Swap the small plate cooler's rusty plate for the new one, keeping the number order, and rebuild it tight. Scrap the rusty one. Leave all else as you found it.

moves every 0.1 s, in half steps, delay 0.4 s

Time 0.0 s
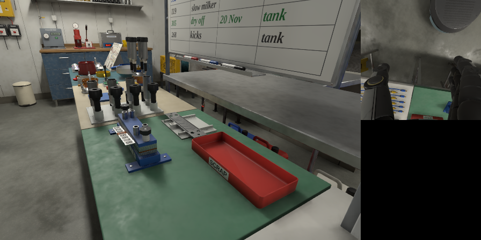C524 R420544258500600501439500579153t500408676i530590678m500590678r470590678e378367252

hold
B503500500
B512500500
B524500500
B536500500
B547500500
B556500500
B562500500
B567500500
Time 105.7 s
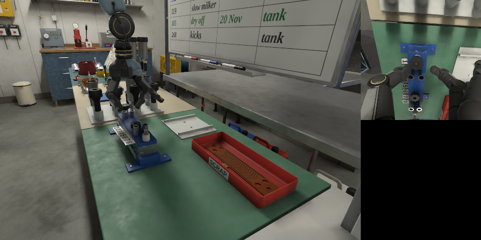C524 R449567437500600501587500549047t500464676i530625657m500534678r470623658e409391415

Rt500508500m500491500
Rt500511500m500490500r500502498
Rt500511500m500495500
Rt500506500m500500499
Rt500504498i500499501m500491497
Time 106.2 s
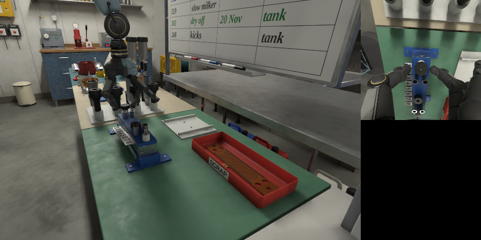C524 R446567438500600500587500549046t500464676i530625657m500532678r470623659e407390417

Rt500515494i500494505m500472489r500499500
Rt500526488i500493506m500456479r500496503
Rt500531485i500492506m500452473r500493505
Rt500531485i500492506m500453474r500494504
R500498498t500530486i500492506m500453475r500497502
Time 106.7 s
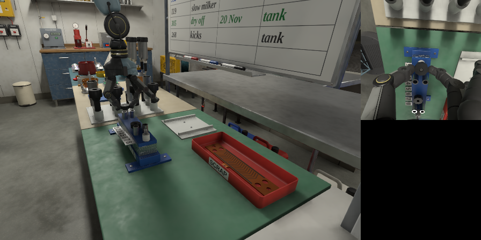C524 R446567438500600500587500549031t500473676i530625657m500527678r470622659e407390417

Ri500492505r500499500
Ri500492505
Ri500492505r500502498
R500498498500502500500i500492505m500454475
R500498500500520500500i500492505
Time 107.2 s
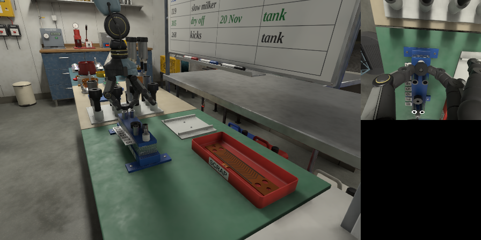C524 R446567438500600501587500549027t500475675i530613666m500524678r470607671e407391417

R500498500500542502500i500493504
R500498500500564502500e469508525
R500498500500578500500
R500498500498592500500
R500498500500602502500
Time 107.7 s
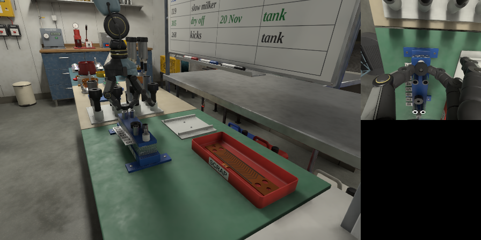C524 R446567438500600501590499544027t500474675i530601674m500524678r470602674e407391417

R500496500500608502500
R500496500500608500500
R500496500500602500500
R500496500500598500500
R502496500500596502500
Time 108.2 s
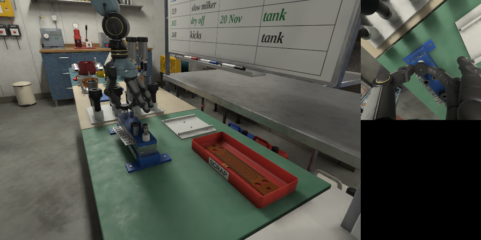C524 R446567438500600500598500483027t500474675i530597676m500524677r470602674e398394424

R502496500500594500500e457524526
R502496500500594500500
R502496500500594500500
R502496500502594500500
R500496500502590500500e471518515
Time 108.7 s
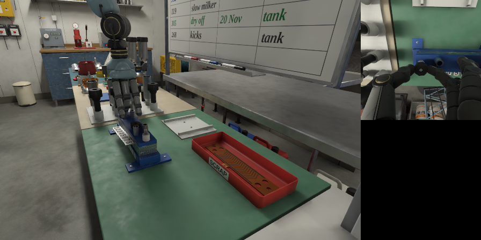C524 R446567438500600500537500407027t500474675i530597676m500524678r470602674e386399432

R500496498500584500500
R500496498500572500500
R500496498502560500500
R500496498502548500500
R500496498500536500500e485510507
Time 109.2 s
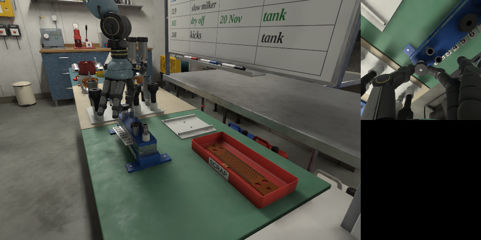C524 R446567438500600500464500407027t500474675i530597676m500524678r470602674e377405437

R500496498500524500500
hold
hold
R500480498t500528488m500457478r500506497
R500468498t500513496m500479493r500503499
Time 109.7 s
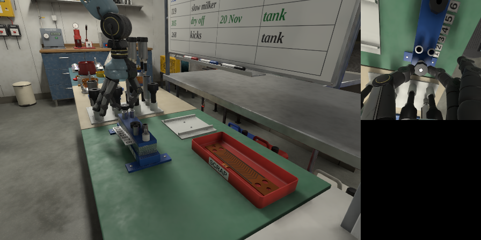C524 R446567438500600500420500440027t500474675i530597676m500524678r470602674e373408439

R500464498502496500500t500500499m500499500r500499500
R500468498502488500500t500499500m500500499r500497502
R502488500500474500500i500502499m500507501r500499500
R502498500498458500500t500492501i500514492m500509501r500508495
R500500500500436500500t500490501i500520487m500510501r500514491e513490493
